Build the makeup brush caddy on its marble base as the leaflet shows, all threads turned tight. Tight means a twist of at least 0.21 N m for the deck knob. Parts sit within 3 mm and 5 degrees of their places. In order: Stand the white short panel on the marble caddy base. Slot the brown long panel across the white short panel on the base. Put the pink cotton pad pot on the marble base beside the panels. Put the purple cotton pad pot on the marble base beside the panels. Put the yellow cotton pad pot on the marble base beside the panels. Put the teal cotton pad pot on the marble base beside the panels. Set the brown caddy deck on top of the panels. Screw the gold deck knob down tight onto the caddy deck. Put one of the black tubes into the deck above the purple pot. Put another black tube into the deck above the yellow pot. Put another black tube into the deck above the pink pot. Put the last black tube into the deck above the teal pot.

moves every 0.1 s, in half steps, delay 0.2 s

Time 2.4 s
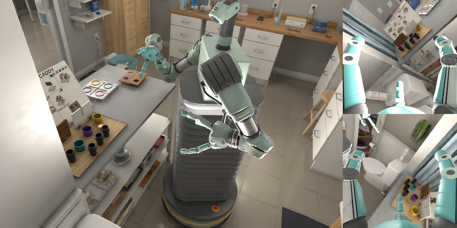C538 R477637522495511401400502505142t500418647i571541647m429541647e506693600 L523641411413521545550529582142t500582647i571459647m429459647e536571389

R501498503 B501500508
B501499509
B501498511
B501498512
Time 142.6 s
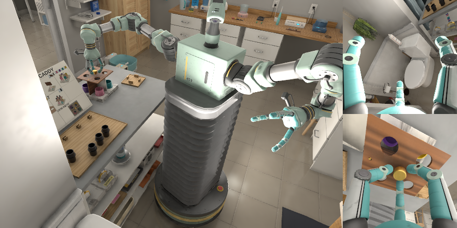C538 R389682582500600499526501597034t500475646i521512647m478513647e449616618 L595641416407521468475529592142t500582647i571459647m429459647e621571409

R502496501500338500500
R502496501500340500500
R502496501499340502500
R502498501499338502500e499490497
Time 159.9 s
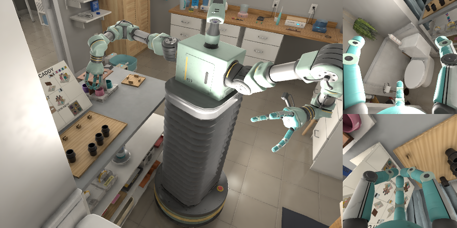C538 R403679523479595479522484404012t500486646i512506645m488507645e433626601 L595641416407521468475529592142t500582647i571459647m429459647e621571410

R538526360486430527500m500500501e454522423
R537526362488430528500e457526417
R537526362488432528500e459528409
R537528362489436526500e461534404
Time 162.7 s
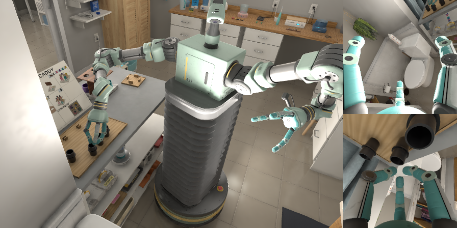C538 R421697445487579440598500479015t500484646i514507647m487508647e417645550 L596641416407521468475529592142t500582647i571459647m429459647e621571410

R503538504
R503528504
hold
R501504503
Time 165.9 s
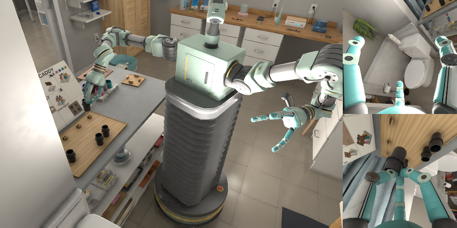C538 R405670493466581452581500442001t500490646i506504646m494504646e427627592 L595641416407521468475529592142t500582647i571459647m429459647e621571410

R458480636504538497500
R458482636504536497500e564486582
R457484637504536500500e566490577
R457486637503536499500e567494570
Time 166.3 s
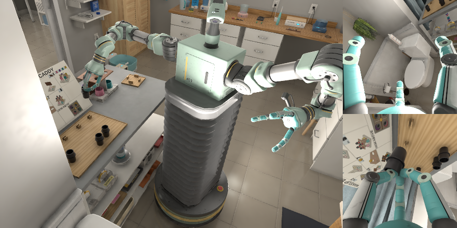C538 R397667518457582462566500425001t500490646i506504646m494504646e437624607 L595641416407521469475529592142t500582647i571459647m429459647e621571410

R457488637503534499500
R457490637503532499500
R457494637503530499500
R457498637503528499500
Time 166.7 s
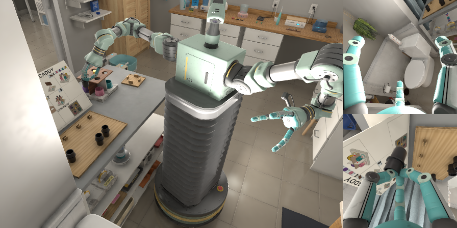C538 R390666537452583471552500415001t500490646i506504646m494504646e448623618 L595641416407521468475529592142t500582647i571459647m429459647e621571410

R455504636503526499500
R456510635503524499500
R461516620503518499500e541502525
R472526594503514499500
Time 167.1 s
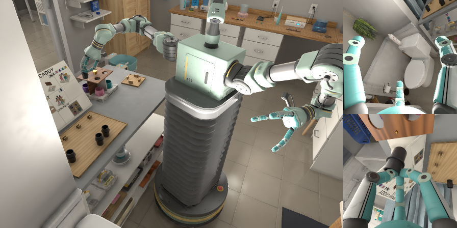C538 R383666559449583479539501408001t500490646i506504646m494504646e458621625 L595641416407521468475529592142t500582647i571459647m429459647e621571410

R482526562
R492518534
hold
hold
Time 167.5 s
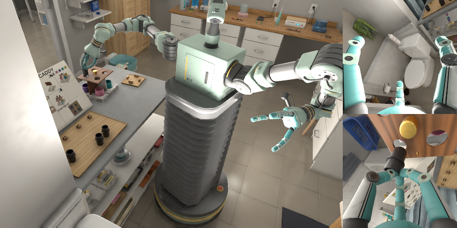C538 R378671572448584483534502406001t500490646i506504646m494504646e462622627 L595641416407521469475529592142t500582647i571459647m429459647e620571410

hold
hold
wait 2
R503496499
hold
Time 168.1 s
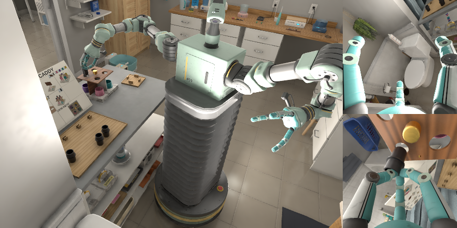C538 R378671572448584484533502406001t500490646i506504646m494504646e462622627 L595641416407521468475529592142t500582647i571459647m429459647e621571410

hold
R503498499502502501500
R504500497504502502500
R504504497
R503506499504500502500
R503510499
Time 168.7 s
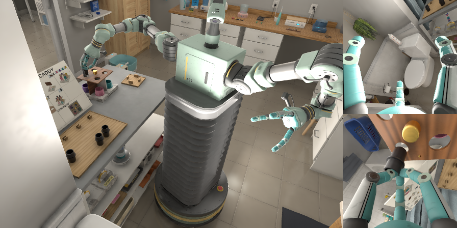C538 R379671572448584485533503406001t500490646i506504646m494504646e462622627 L595641416407521468475529592142t500582647i571459647m429459647e621571410

R502510501
R502512501
R502512501
R502512501
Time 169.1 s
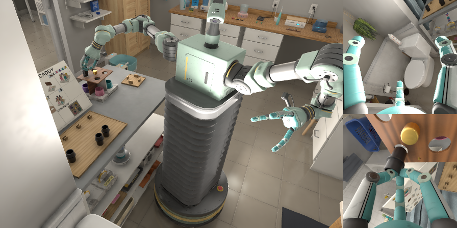C538 R379674572447584486533505406001t500490646i506504646m494504646e462622627 L595641416407521468475529592142t500582647i571459647m429459647e621571410

R502512501
R502512501
R502512501
R502512501
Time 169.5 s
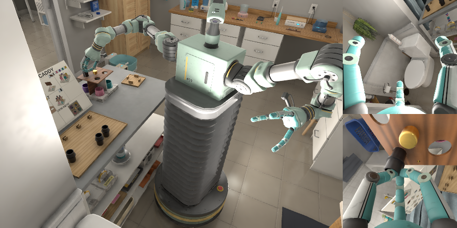C538 R378676572447584486533505406001t500490646i506504646m494504646e462622627 L595641416407521468475529592142t500582647i571459647m429459647e621571410

R502512501
R502512501
R502512501
R502512501
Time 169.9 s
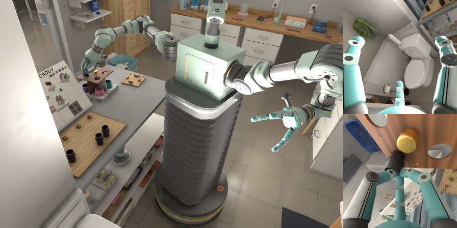C538 R378678572447584486533505406001t500490646i506504646m494504646e462623627 L595641416407521468475529592142t500582647i571459647m429459647e621571410

R503512499
R503512499
R503512499
R502510501
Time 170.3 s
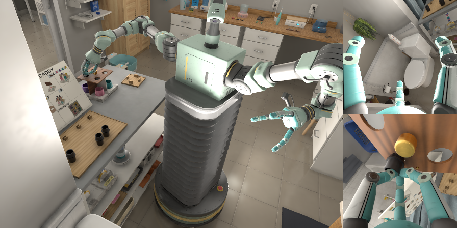C538 R378681572447584486533505406001t500490646i506504646m494504646e461623627 L595641416407521468475529592142t500582647i571459647m429459647e621571410

hold
hold
hold
hold
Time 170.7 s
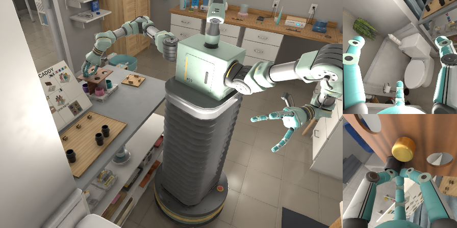C538 R378682572447584486533505406001t500490646i506504646m494504646e461623627 L595641416407521468475529592142t500582647i571459647m429459647e621571410

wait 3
Rt500505497i494496496m506496496
R502496501t500502499i498499499m502499499
R502494501t500499500i501500500m499500500
R502492501t500498500i502501500m498501500
R502490501t500497500i503501500m497502500
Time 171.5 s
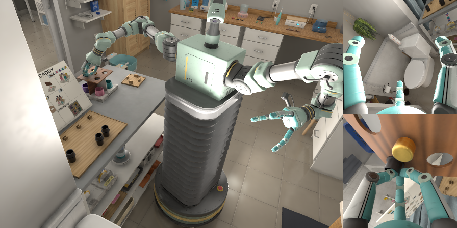C538 R378682572447584486533505406004t500489646i507505646m492505646e461623627 L595641416407521468475529592142t500582647i571459647m429459647e621571410

R504486502t500497500i503502500m497502500
R504468502
R505452496i503502500m497501500
R506448474498498499500i503501500
